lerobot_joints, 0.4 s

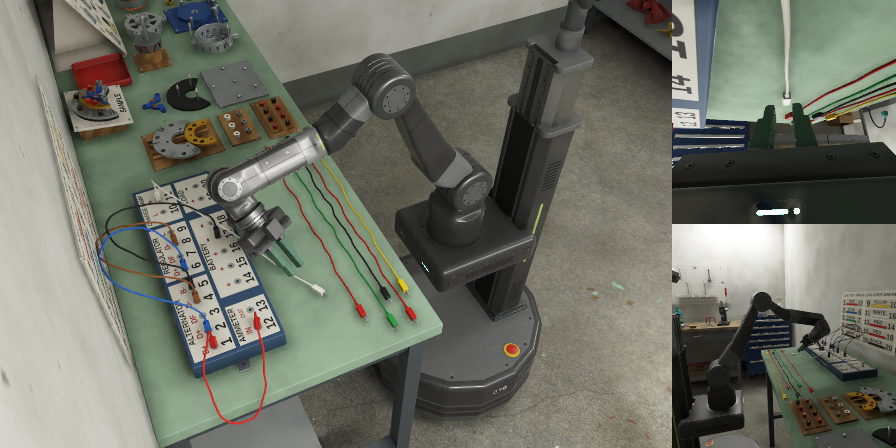R joints -3 40 61 39 102 61, 554 115 50, -38 60 -71, -84 -54 0, 19. Torso joints 275. Base. Camera 826 958 1146, -27 -62 -74, -91 42 -1
{"j1.pos": -3.3, "j2.pos": 40.1, "j3.pos": 60.7, "j4.pos": 39.1, "j5.pos": 101.9, "j6.pos": 61.4, "grip.pos": 17, "t1.pos": 274.9, "forward.pos": 0.0, "left.pos": 0.0, "turn_left.pos": 0.0}

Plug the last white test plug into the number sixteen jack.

{"j1.pos": -7.3, "j2.pos": 36.7, "j3.pos": 70.6, "j4.pos": 41.3, "j5.pos": 91.4, "j6.pos": 63.3, "grip.pos": 17, "t1.pos": 274.9, "forward.pos": 0.0, "left.pos": 0.0, "turn_left.pos": 0.0}
